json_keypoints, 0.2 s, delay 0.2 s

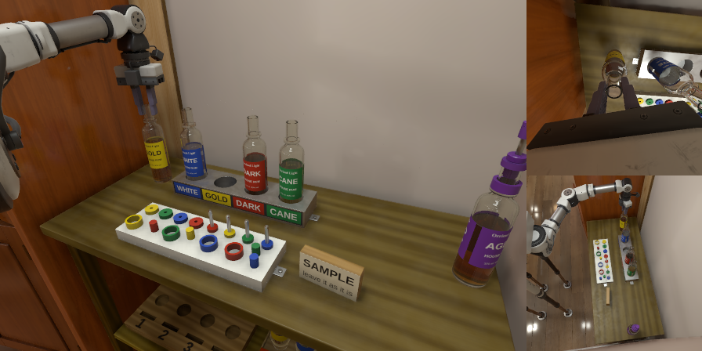R 774 341 221, 0 1 -100, 31 -95 0, 26. Base. Camera 176 -319 457, 78 40 -48, 44 -90 -4
{"arm": {"points": [773.6, 340.3, 340.8, 767.1, 362.8, 220.9, 781.2, 319.5, 220.7]}, "base": [0.0, 0.0, 0.000]}

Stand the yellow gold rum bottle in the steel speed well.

{"arm": {"points": [773.6, 340.5, 355.8, 771.0, 350.9, 235.9, 777.3, 331.5, 235.8]}, "base": [-0.2, -0.1, 0.000]}
